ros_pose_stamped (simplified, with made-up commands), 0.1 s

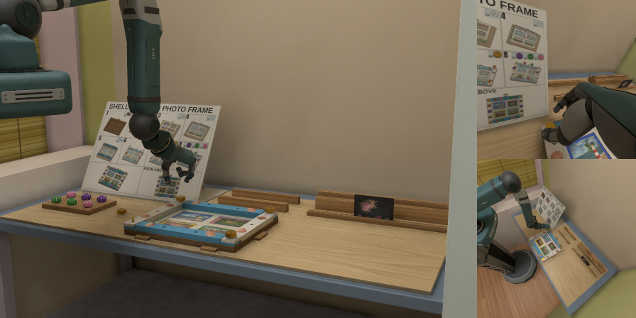R 528 183 903, 13 47 -87, 96 -27 0, 23, tips 15 20 124, 15 73 126, 6 43 74. Base. Camera -268 -1136 1259, 60 78 -19, 79 -61 -1
pose: {position: {x: 0.5281, y: 0.1832, z: 0.9031}, orientation: {x: -0.770, y: -0.587, z: -0.198, w: 0.153}}
gripper: {position: 0.0228}
thumb: {thumb_x: 0.0148, thumb_y: 0.0205, thumb_z: 0.1243}
index: {index_x: 0.0148, index_y: 0.0734, index_z: 0.1258}
middle: {middle_x: 0.0064, middle_y: 0.0430, middle_z: 0.0736}
base: {forward: 0.0000, left: 0.0000, turn_left: 0.000}

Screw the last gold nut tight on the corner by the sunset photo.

pose: {position: {x: 0.5113, y: 0.1956, z: 0.9012}, orientation: {x: -0.727, y: -0.658, z: -0.160, w: 0.114}}
gripper: {position: 0.0227}
thumb: {thumb_x: 0.0150, thumb_y: 0.0205, thumb_z: 0.1242}
index: {index_x: 0.0149, index_y: 0.0728, index_z: 0.1260}
middle: {middle_x: 0.0063, middle_y: 0.0432, middle_z: 0.0737}
